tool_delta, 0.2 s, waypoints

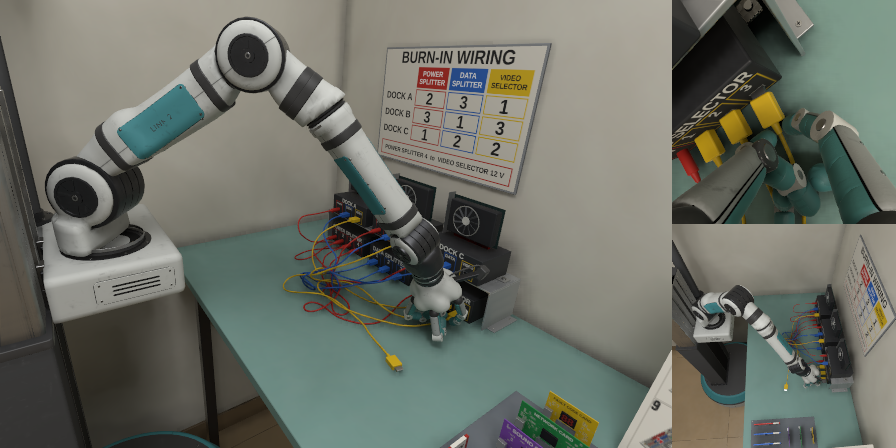R 270 486 712, 45 85 29, -71 53 -45, 39, tips 0 28 99, 11 -4 147, 16 22 108, -16 22 108, -14 -5 146. Base. Camera 1305, 2 36 93, 100 -6 0

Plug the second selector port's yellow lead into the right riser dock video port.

R500500503500500500499t500499500i501500500m500500500r500500500l500500500 B500500500
